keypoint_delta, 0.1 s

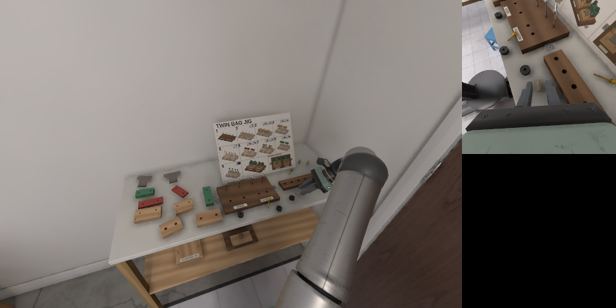R 333 646 598, -69 72 3, 4 0 100, 26. Base. Camera 676, 0 59 81, 100 0 0

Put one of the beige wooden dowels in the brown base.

R500513499
